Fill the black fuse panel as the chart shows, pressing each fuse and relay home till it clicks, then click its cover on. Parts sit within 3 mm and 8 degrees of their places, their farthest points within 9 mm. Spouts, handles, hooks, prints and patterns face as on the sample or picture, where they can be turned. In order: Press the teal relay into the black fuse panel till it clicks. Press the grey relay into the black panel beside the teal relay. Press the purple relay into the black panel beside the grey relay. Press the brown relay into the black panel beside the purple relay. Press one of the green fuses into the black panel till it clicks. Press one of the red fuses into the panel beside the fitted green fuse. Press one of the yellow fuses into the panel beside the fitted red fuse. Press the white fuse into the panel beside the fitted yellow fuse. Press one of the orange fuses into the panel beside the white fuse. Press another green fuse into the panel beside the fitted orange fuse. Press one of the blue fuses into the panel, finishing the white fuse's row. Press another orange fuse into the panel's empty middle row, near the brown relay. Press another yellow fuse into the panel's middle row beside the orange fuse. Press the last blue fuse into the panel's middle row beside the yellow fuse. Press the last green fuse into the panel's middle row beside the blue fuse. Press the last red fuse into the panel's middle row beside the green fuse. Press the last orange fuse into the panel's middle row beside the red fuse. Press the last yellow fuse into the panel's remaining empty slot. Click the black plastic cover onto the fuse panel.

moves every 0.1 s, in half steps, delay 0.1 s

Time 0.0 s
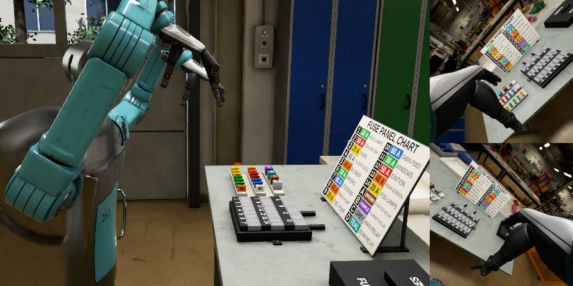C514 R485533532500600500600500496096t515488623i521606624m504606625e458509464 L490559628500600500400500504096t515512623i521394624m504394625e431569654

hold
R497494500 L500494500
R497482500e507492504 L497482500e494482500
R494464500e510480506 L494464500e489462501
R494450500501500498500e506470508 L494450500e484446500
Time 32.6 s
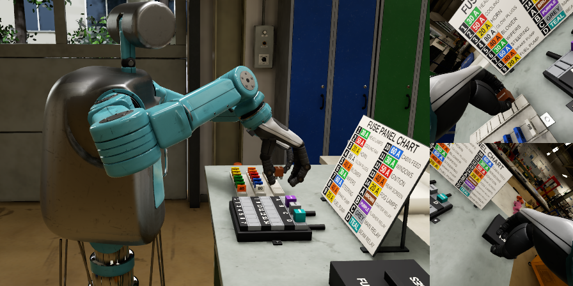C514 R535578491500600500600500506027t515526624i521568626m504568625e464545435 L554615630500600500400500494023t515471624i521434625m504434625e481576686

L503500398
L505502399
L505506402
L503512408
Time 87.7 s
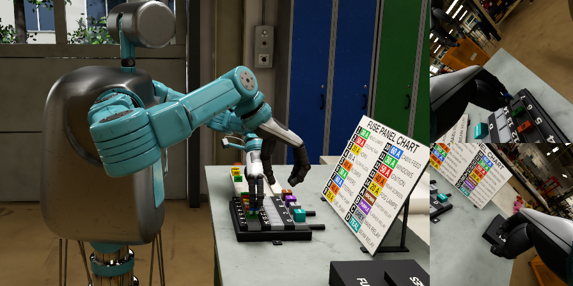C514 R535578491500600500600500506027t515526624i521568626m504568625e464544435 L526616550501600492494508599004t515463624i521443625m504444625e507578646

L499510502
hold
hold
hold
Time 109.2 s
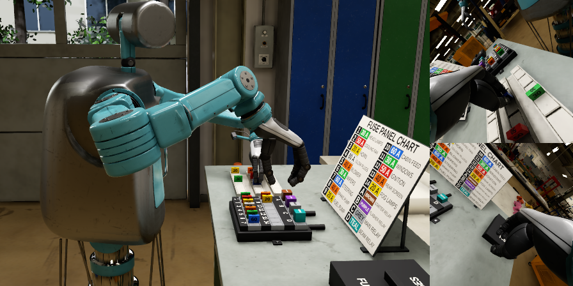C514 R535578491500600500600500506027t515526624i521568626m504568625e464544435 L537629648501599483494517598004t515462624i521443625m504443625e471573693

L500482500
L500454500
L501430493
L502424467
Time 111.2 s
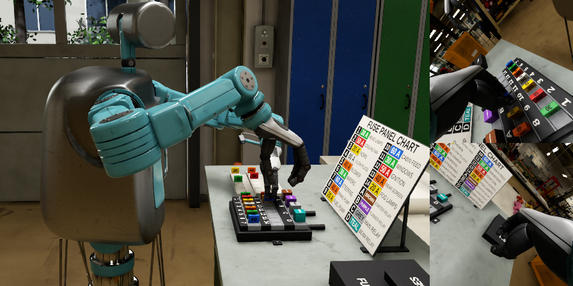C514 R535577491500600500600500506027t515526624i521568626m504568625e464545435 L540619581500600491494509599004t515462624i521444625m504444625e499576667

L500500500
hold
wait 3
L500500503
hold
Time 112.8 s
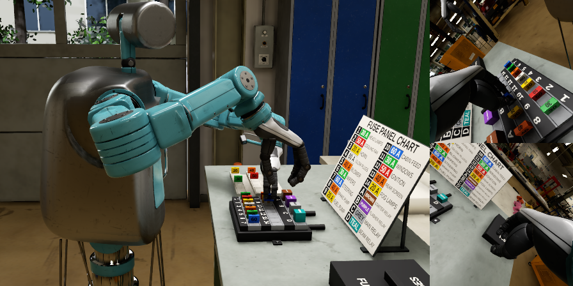C514 R535578491500600500600500506027t515526624i521568626m504568625e464545435 L540619581501600492500508600004t515463624i523445625m503443625e499577666

L500524500
L497534503
L499538504t502476490i497516493
L499534504
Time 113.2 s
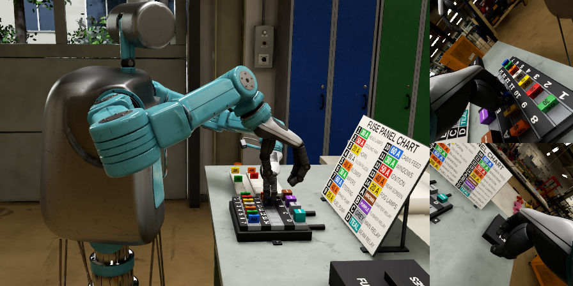C514 R535577491500600500600500506027t515526624i521568626m504568625e464545435 L539622581501600491500509600003t516462624i523444625m504444625e499578665

hold
hold
hold
L500516500t501487496i500508497m500504498
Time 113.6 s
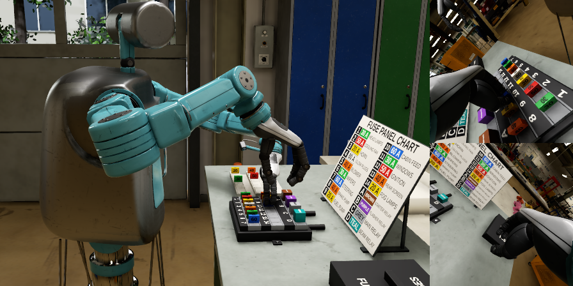C514 R535577491500600500600500506027t515526624i521568626m504568625e464545435 L539623581501600490500510600003t516462624i521444625m504444625e498579665

L498506499t500501500i500501500m500501500e503494500
L500502497i500499500m500499500
L500502497t500501500i500498500m500498500
L498500499t500501500i500498500m500497500
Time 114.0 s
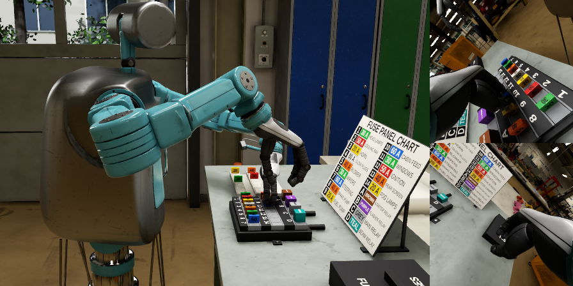C514 R535578491500600500600500506027t515526624i521568626m504568625e464545435 L540623581500600491500509600007t516465624i521443626m504443625e499578665

L500496497t500501500i500497500m500497500
L501488498t500502499m500497500
L500480500
L500470500
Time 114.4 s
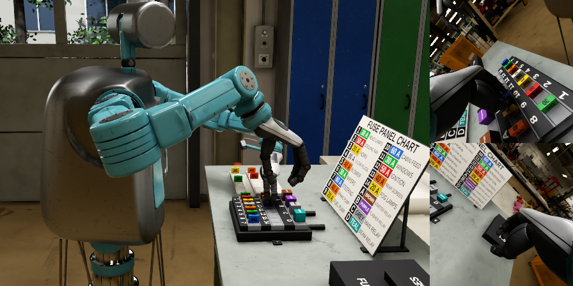C514 R535578491500600500600500506027t515526624i521568626m504568625e464545435 L539622581500600492500508600013t516467624i521440625m504440625e499577665

L499466504
L492470530t500500501i500499500
L485480561
L480490585497498500500m500499500
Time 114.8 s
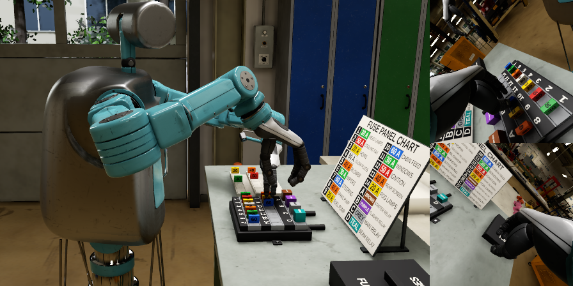C514 R535578491500600500600500506027t515526624i521568626m504568625e464545435 L539616583500600492500508600014t516467624i521439625m504439625e499575668

L476498598494498500500
L474502604496498502500t500501500e432486573
L474502604497498500500
L475502603497496500500
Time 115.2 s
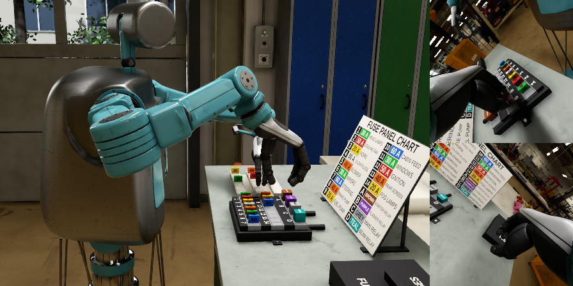C514 R535577491500600500600500506027t515526624i521568626m504568625e464545435 L534615602501599489498511599014t516467624i521439625m504438625e487573682

L474504604496496502500
L476504605496498502500
L477504604496498502500
L475506603497498500500
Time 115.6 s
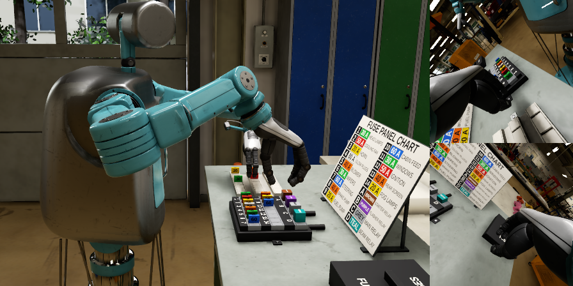C514 R535578491500600500600500506027t515526624i521568626m504568625e464545435 L529615624501599486496514599015t515468624i521439625m504438625e471570694

L475510603497498500500
L476524598497498500500
L480536588
L484536565
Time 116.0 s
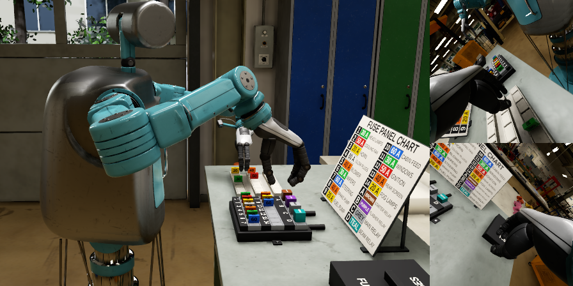C514 R535578491500600500600500506027t515526624i521568626m504568625e464545435 L523618645501599483494517598015t515468624i521439625m504438625e459565699

L489528543
L495518522
hold
hold
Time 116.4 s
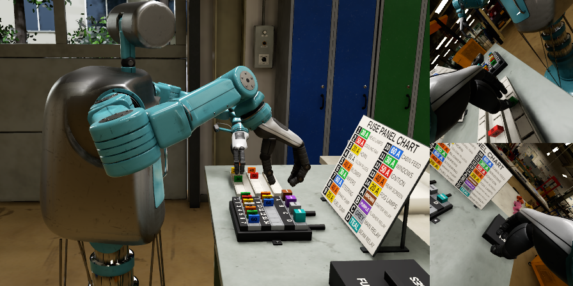C514 R535578491500600500600500506027t515526624i521568626m504568625e464545435 L521624656501599483494517598015t515468624i521439625m504438625e455565700

hold
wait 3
L501500498
hold
hold
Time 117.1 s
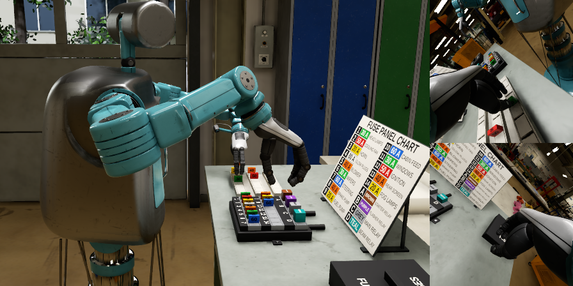C514 R535578491500600500600500506027t515526624i521568626m504568625e464545435 L521624655501599483494517598015t515468624i521439625m504438625e455565700

hold
L500512500
L500526500t500497500i500503500m500502500e504502498
L500528500t500495500i500505500m500505500
L500518500i500505500
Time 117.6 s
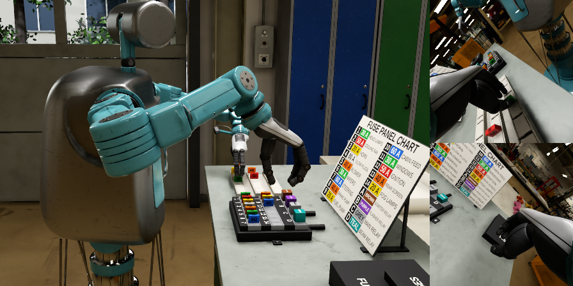C514 R535577491500600500600500506027t515526624i521568626m504568625e464544435 L521627655501599483494517598013t516467624i521440626m504439625e456565700

L500510500t500495500i500506500m500505500
Lt499500500i500501500m500505500
L499502502t500496498i500503498m501501499
Lt501489496i500507497m501502498
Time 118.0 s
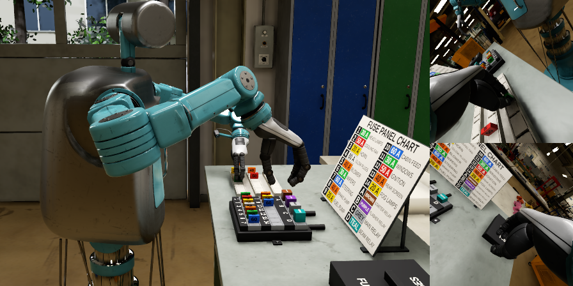C514 R535578491500600500600500506027t515526624i521568626m504568625e464544435 L521629655501599483494517598007t515465625i521443626m503443626e456566700

Lt502483494i499511496m501503498
L500500500t501483494i499511496m500505498
L500492500
L500482500
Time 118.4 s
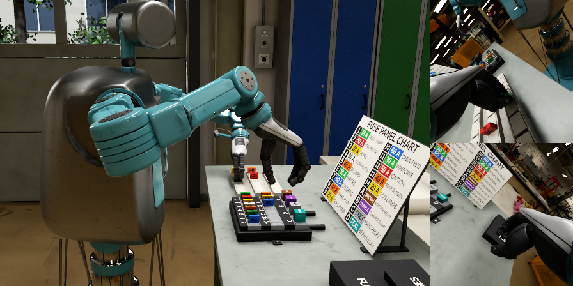C514 R535578491500600500600500506027t515526624i521568626m504568625e464544435 L521629655501599483494517598005t515463624i521444625m504443625e456566700

L500458500
L501436496
L508426472
L513434445
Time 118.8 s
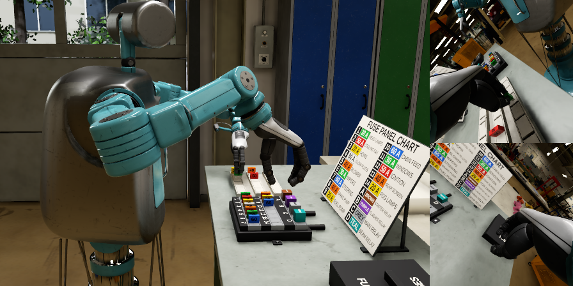C514 R535578491500600500600500506027t515526624i521568626m504568625e464544435 L521621655501599483494517598004t515463624i521444625m504443625e455563701

L519460419502500501500
L522486403
L523498396503500500500
L523500396503500500500e560520473
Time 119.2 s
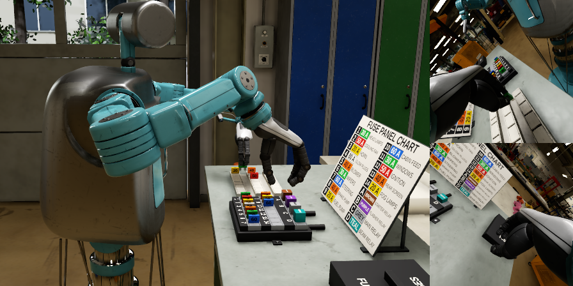C514 R535578491500600500600500506027t515526624i521568626m504568625e464544435 L525612637501599485494515599004t515463624i521444625m504443625e464566697

L523500396
L524500395503500500500
L523500396
L523498396503500500500t503485495
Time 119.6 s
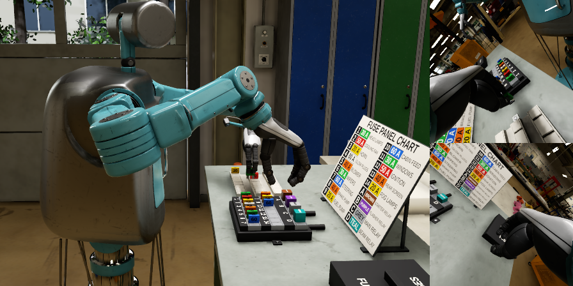C514 R535578491500600500600500506027t515526624i521568626m504568625e464544435 L530612618500599487494513599004t515463624i521444625m504443625e475570692

L523500396
L524500395503498500500e567508437
L523500396e566502432
L523500399501500498500
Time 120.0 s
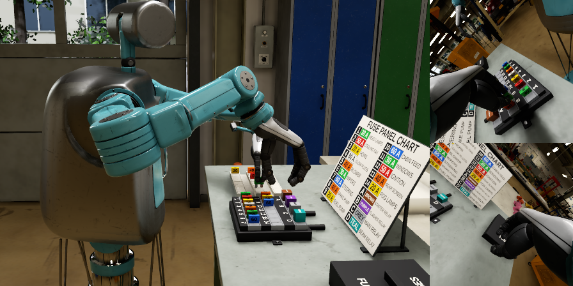C514 R535577491500600500600500506027t515526624i521568626m504568625e464544435 L535612596500599489494511599004t516463624i521444625m504444625e490573679

L522508403501500498500
L520518412503500500500
L513530445
L505536478
